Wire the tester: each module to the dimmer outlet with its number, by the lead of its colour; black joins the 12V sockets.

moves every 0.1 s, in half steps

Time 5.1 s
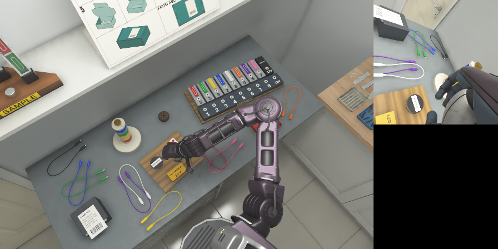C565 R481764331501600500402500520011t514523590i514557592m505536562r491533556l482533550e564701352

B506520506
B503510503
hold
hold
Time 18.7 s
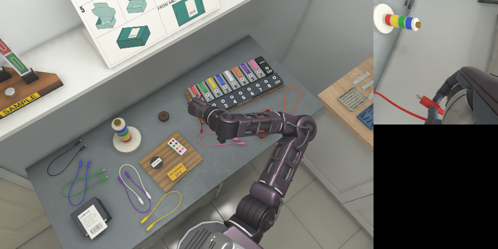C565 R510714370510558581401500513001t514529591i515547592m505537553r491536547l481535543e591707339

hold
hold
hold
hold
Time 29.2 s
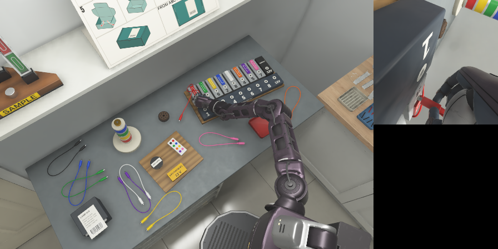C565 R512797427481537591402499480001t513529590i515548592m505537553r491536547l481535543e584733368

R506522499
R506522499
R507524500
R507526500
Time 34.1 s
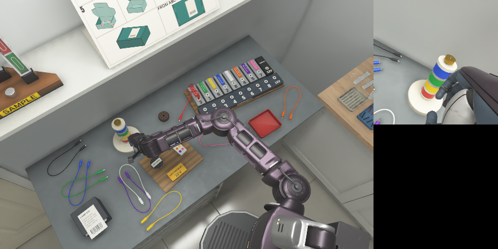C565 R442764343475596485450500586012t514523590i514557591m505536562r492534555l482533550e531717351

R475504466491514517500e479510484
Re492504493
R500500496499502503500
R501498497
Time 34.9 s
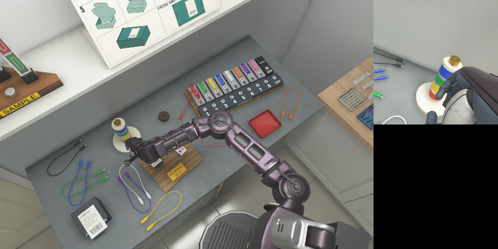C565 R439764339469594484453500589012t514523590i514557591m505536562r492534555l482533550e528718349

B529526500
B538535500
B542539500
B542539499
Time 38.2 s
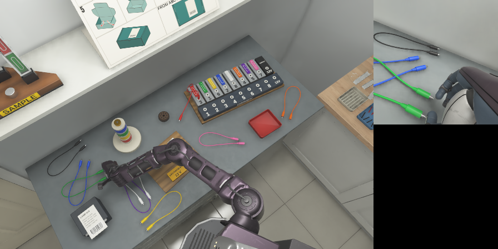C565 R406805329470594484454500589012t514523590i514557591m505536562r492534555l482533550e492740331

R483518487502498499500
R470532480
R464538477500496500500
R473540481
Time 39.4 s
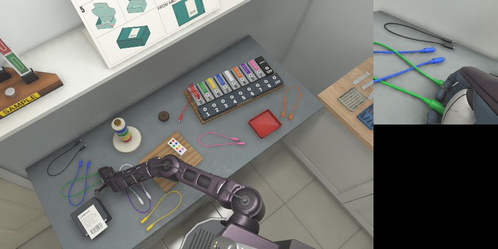C565 R399816325470594483452500588012t514523590i514557591m505536562r492534555l482533550e485748319

Ri500499500
hold
R501500497
hold
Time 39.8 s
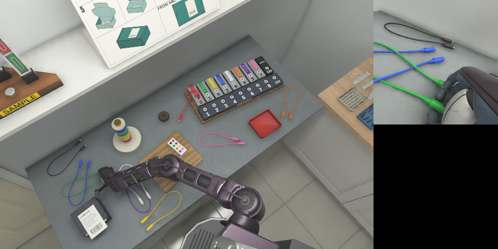C565 R399816325470594483452500588011t514523590i514556591m505537562r492534555l482533550e485748319

hold
hold
Rt501504500i501495500
hold
Rt500504500i500495500
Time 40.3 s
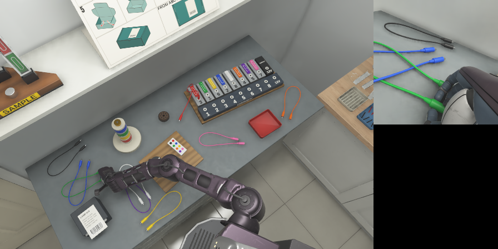C565 R399816325470594483452500588006t515526590i515552591m505537562r492534555l482533550e485748319

Ri500495500
Rt500502500i499500500
Rt500497500i500499500
Rt500500499i500498498m500500499
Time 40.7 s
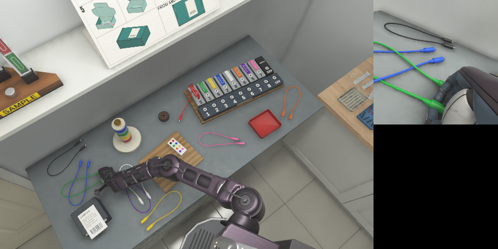C565 R399816325470594483452500588005t514526590i515550592m505537562r492534555l482533550e485748319

Rt500504498i501494497m500500497r500500498l500500498
Rt501506498i502493497l501500498
Ri501494498m500500497r500500497
Rt500503499i500497499m500500497l501500498
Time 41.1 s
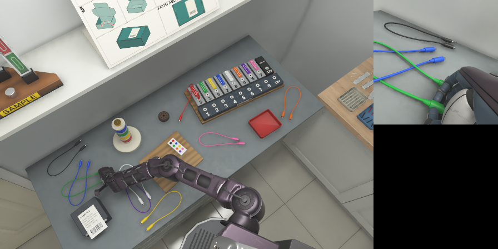C565 R399816325470594483452500588002t515528590i516547591m505537558r492534553l482533548e485748319

Rt500502500i499499500r500500498
R501496497m500500498r500500498l500500498
R501492497
R501486497i500498499r500501498l500501499
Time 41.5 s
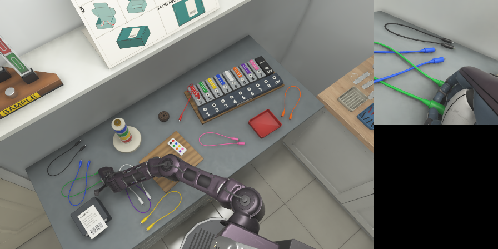C565 R399816325470594483452500588003t514527590i515548591m506537556r492534551l482533546e485748319

R501482497t501503499i501496499r500501499
R502484499
hold
hold
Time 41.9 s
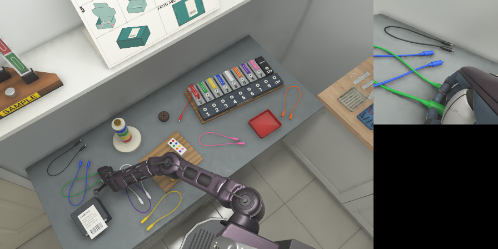C565 R399813325470594483452500588003t515527591i516547592m505537556r492535550l482534545e486746321

hold
R501480497505498501500t500505498i500496498m500500501
R500456496510498501500t501509496i501493496
R500414493518498503500t501513493i502489493m500500499r500501499l500500499e501448530
R501380490523498503500m500500498r500501498l500500498e499428533
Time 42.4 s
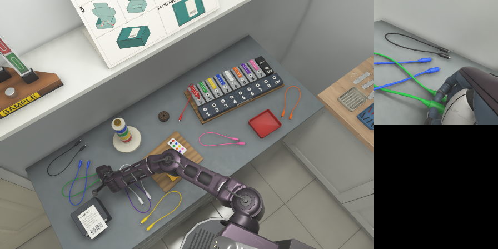C565 R399806325469594488451495587001t515528590i516547591m505537556r492535550l482534545e486742323

R500354488528496504500t501513493i502487492e501416534
R501344486531496505500t502516491i503485490m500501498r500501498l500501499e498416524
R499342482532496507500t503518489i503483488l500501499e494416513
R499342482530496508500t503520487i503481486
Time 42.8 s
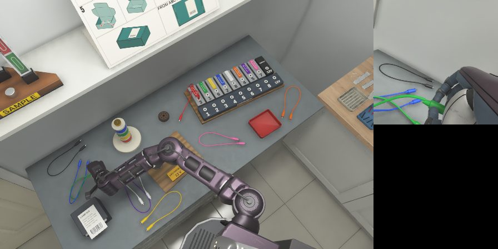C565 R399778323466594506449477583001t514529590i516547591m505538554r492536548l482535543e486726329

R497344479529496506500t504522485i505479484m500500499
R498342476530496508500t504524483i506478482e490364476
R497342471532496507500e492336454
R499340475533498509500i506478481e500332440
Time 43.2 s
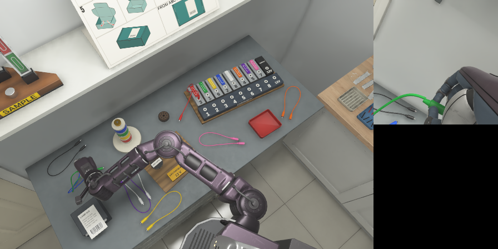C565 R398749320461589523449459575001t515529590i515547592m506538553r492536547l482535543e485704325

R499344470530498508500e509374444
R497346471528496509500t503522485i505479483e511404452
R496352470528496509500t502518489i504482487m500500499r499501499l500500499e513428458
R496360470527496507500t501514492i503486490m500501498r499501498l500501499e512440461
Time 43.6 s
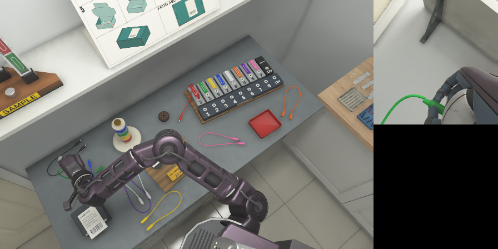C565 R397724316456582536450444566000t515529590i515547592m506538553r492536547l482535543e487683316

R498392473522498506500t501511494i502488492m500501499r500500499e509458467
R498426480515498505500e506472478
R500464488t502514492i503486490m500499501l500499500
R500484496t502517489i502484488
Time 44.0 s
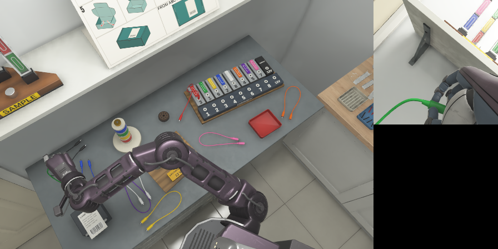C565 R396704312453575546451434557002t514528590i517547592m506538552r492536546l481536542e488677311

Rt502517490i502484489
Rt502512494i503488493
hold
hold
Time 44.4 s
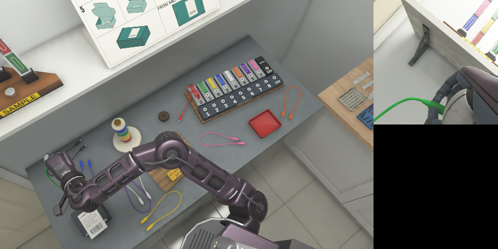C565 R396704313452575546451434557001t515528590i515547592m506538552r492536546l481535542e488677311

R502500496l501500501
R504500495
hold
hold
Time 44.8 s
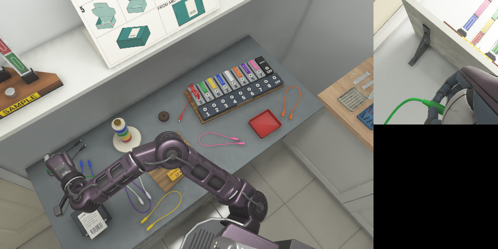C565 R396704312452575546451434557001t515528590i515547592m506538552r492536546l482535543e488677311

hold
hold
hold
hold
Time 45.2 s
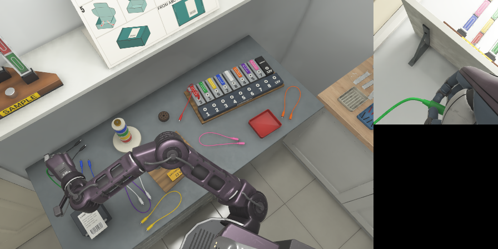C565 R396704312452575546451434557001t515528590i515547592m506538552r492536546l482535543e488677311

hold
hold
hold
hold
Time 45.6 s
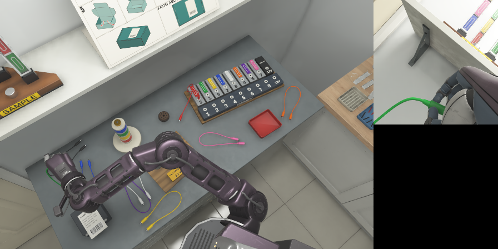C565 R396704312452575546451434557001t515528590i515547592m506538552r492536546l482535543e488677311

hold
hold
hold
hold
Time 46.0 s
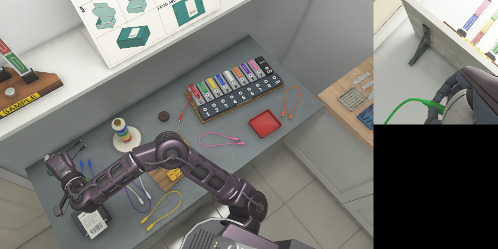C565 R396704312452575546451434557001t515528590i515547592m506538552r492536546l482535543e488677311

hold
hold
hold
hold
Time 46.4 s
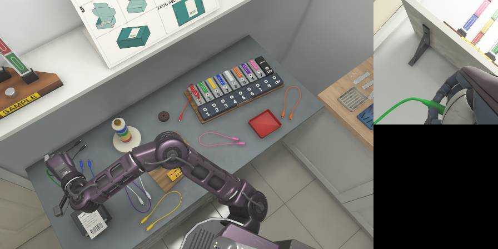C565 R396704312452575546451434557001t515528590i515547592m506538552r492536546l482535543e488677311

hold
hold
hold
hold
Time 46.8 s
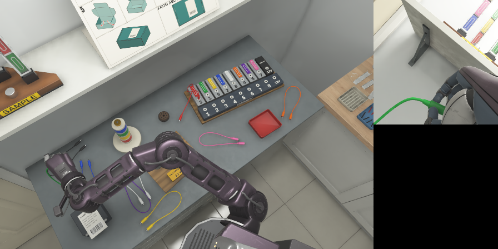C565 R396704312452575546451434557001t515528590i515547592m506538552r492536546l482535543e488677311

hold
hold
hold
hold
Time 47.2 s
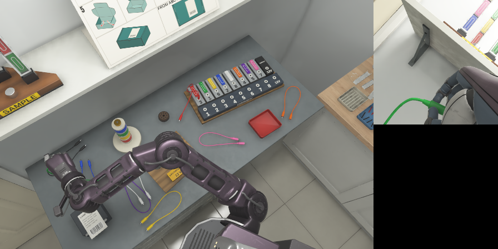C565 R396704312452575546451434557001t515528590i515547592m506538552r492536546l482535543e488677311

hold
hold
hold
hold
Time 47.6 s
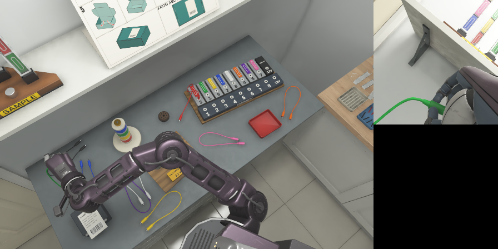C565 R396704312452575546451434557001t515528590i515547592m506538552r492536546l482535543e488677311

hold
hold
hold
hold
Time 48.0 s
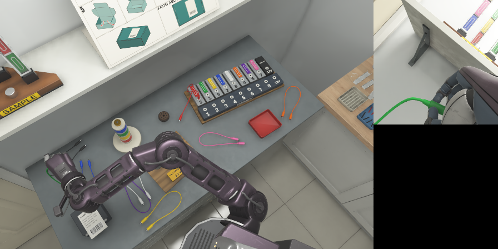C565 R396704312452575546451434557001t515528590i515547592m506538552r492536546l482535543e488677311

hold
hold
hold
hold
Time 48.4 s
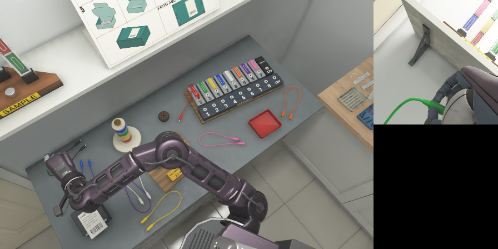C565 R396704312452575546451434557001t515528590i515547592m506538552r492536546l482535543e488677311

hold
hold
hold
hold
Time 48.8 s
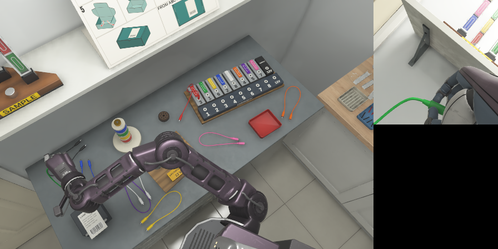C565 R396704312452575546451434557001t515528590i515547592m506538552r492536546l482535543e488677311

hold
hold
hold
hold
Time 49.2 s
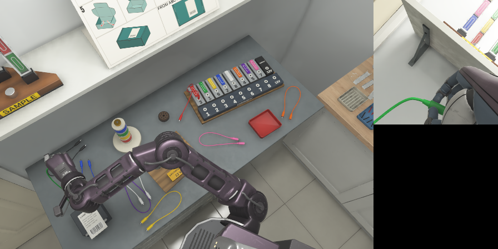C565 R396704312452575546451434557001t515528590i515547592m506538552r492536546l482535543e488677311

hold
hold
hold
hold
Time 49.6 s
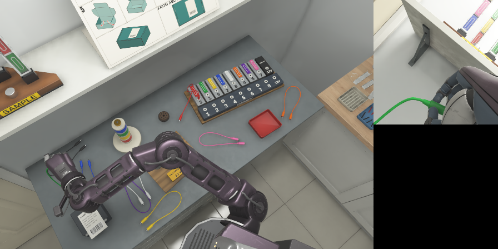C565 R396704312452575546451434557001t515528590i515547592m506538552r492536546l482535543e488677311

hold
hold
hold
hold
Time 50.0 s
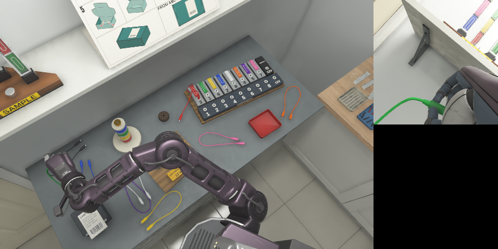C565 R396704312452575546451434557001t515528590i515547592m506538552r492536546l482535543e488677311

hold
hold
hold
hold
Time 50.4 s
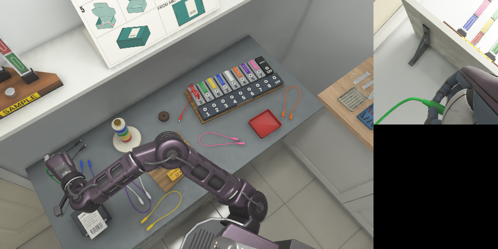C565 R396704312452575546451434557001t515528590i515547592m506538552r492536546l482535543e488677311

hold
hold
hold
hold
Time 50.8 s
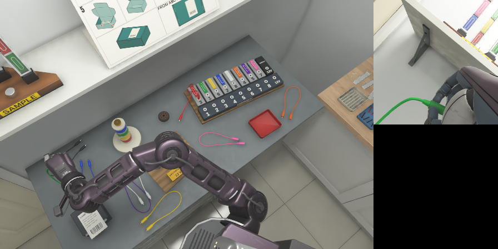C565 R396704312452575546451434557001t515528590i515547592m506538552r492536546l482535543e488677311

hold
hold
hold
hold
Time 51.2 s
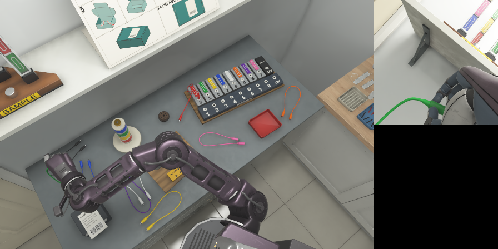C565 R396704312452575546451434557001t515528590i515547592m506538552r492536546l482535543e488677311

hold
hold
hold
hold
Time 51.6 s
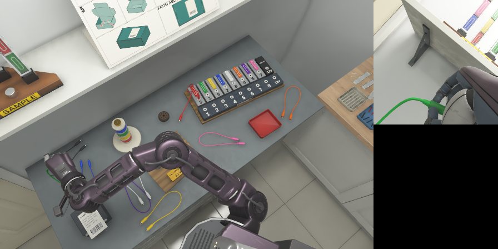C565 R396704312452575546451434557001t515528590i515547592m506538552r492536546l482535543e488677311

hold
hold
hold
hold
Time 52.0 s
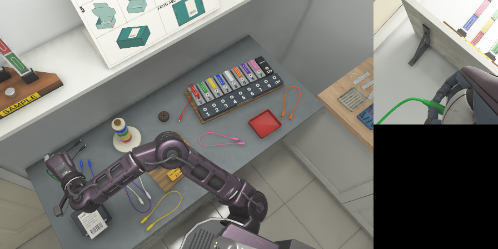C565 R396704312452575546451434557001t515528590i515547592m506538552r492536546l482535543e488677311

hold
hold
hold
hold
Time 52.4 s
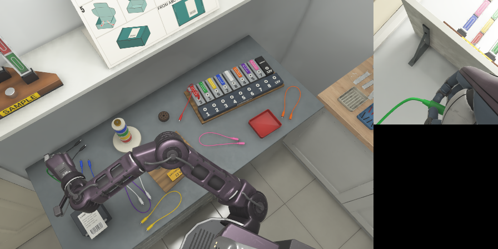C565 R396704312452575546451434557001t515528590i515547592m506538552r492536546l482535543e488677311

R512492505503496501500
R525484515504488502500
R553474539504480502500e570468564
R579472560505474504500e600466588
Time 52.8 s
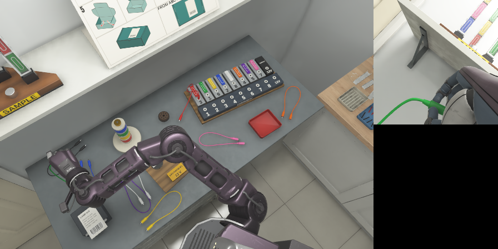C565 R400702315449574544448433553001t515528590i515547592m506538552r492536546l482535543e494674317

R601474578506472503500t502513493i503487491r500500501e626478605
R612482585506472503500t502516492i503485489e639500611
R614488588505474501500t503518490i504483487e645528610
R614492588504476502500t503520488i505481485e651552604
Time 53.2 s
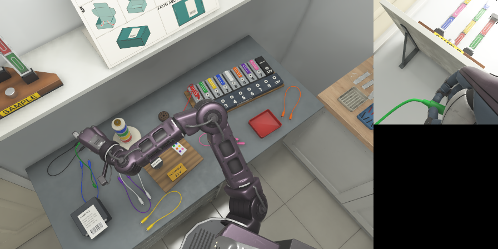C565 R419698331440571537442429540001t515529590i516547592m506538552r492536547l482535543e519673337

R614496588504478502500t503522485i505479482e653582596
R614498588505476504500t504524483i506478480e655600579
R607504584505474504500e648614559
R594504575505472504500e633612538
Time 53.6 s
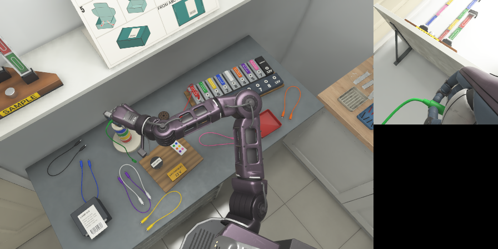C565 R440698347433568529438427528001t515529590i515547592m506538552r492536547l482535543e548690352

R569506555503476505500e596588518
R542504533503482505500e561558506
R518504515501488502500e531528501
Rt503520487i505480484r499500499e512512500
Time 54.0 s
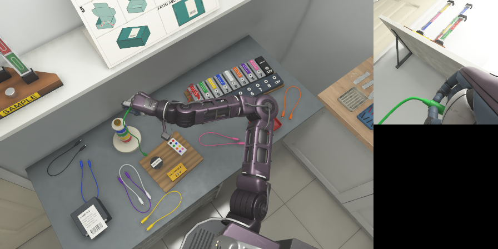C565 R450699355428566521437425518001t515529590i515547592m506538552r492536547l482535543e561702355

R499500498t502516491i504484488m500501499r499501498l500501499
Rt501511495i503488492
hold
Rt501511494m500500501r500500501l500499500
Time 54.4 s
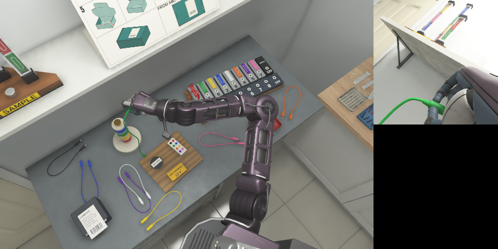C565 R450699355428566520436425518002t515528591i515547592m506538551r491537546l481536542e561703355

hold
R496500498
hold
hold
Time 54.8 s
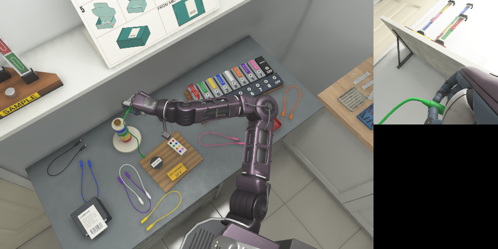C565 R450699355428566520436425518002t515528590i515547592m506538552r491537547l481535542e561703355

hold
hold
hold
hold
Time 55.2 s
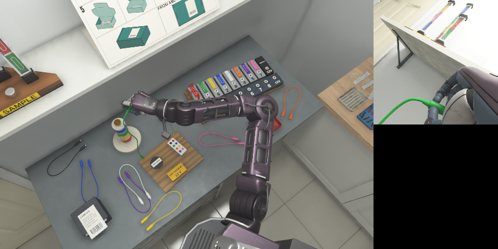C565 R450699355428566520436425518002t515528590i515547592m506538552r491537547l481535542e561703355

hold
B498498495
B493494484
B486488468
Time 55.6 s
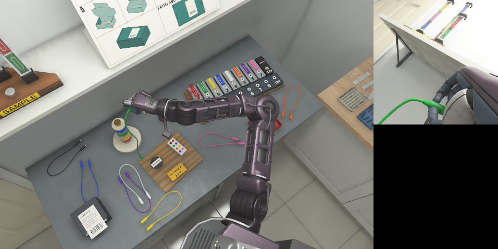C565 R452699357428566521436425519002t515528590i515547592m506538552r491537547l481535542e564703355

B480483453
R513496499501500502500 B474478441
R508498498 B469475432
B466473425
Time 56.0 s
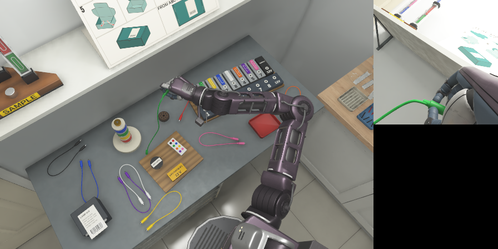C565 R486699374432566533441425529002t515528590i515547592m506538552r491537547l481535542e596703353

B466473422
B466473423
B468474428
B471477435
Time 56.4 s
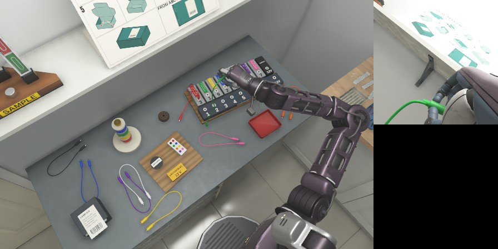C565 R534699387441566546448425541002t515528590i515547592m506538552r491537547l481535542e636703344

B476481445
B482485457
B489490473
B495495488
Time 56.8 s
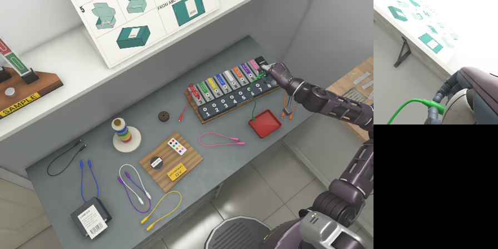C565 R564698389447566554454425547002t515528590i515547592m506538552r491537547l481535542e659703334

hold
hold
hold
hold
